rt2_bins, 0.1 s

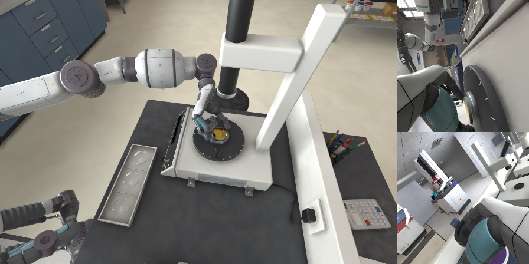R 420 -542 417, 91 -25 -34, -28 -96 -2, 119, tips 21 -14 152, 30 130 154, 6 130 155. L 869 -314 137, 14 -86 -49, 98 17 -1, 42, tips 22 -15 153, 22 -101 155, 8 -54 92. Camera 553 -608 701, 36 48 -80, 81 -59 1

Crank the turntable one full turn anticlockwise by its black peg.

0 128 128 128 128 128 128 0 128 128 128 128 128 128 128 128 128 127 129 135 128 128 128 165 128 128 128 128 128 128 128 128 128
